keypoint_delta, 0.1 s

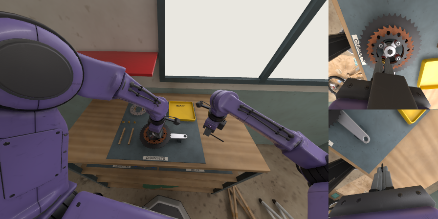R 218 475 301, 0 100 0, 64 0 77, 4. L -29 511 311, 0 100 0, 36 0 93, 8. Base. Head 13 46. Camera 599, 0 72 70, 100 0 0

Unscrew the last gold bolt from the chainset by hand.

R500500500503500503497500496 L500500500487500494513500507 B500500500 E500500
